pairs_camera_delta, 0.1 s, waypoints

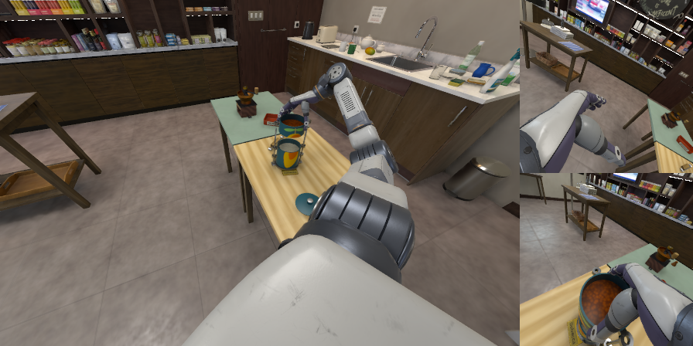R 132 -206 716, -25 85 46, -81 -44 38, 96, tips 16 -14 121, 21 106 123, 4 105 125, -12 103 122, -28 102 104. L -494 -20 254, 46 -18 87, 86 34 -38, 96, tips 15 12 123, 21 -106 124, 4 -106 125, -13 -107 122, -28 -104 102. Base. Head -52 45. Camera 593, 0 -70 -71

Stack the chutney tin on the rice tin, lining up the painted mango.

R: position x=+0 y=+23 z=+24 rotation rx=+0.7 ry=+0.0 rz=+1.4 grip=-6 thumb thumb_x=-2 thumb_y=+13 thumb_z=+2 index index_x=+0 index_y=-9 index_z=+2 middle middle_x=+0 middle_y=-11 middle_z=+2 ring ring_x=+1 ring_y=-5 ring_z=+0 little little_x=+0 little_y=+0 little_z=+0 | L: position x=+0 y=+0 z=+0 | base forward=+0 left=+0 turn_left=+0.0
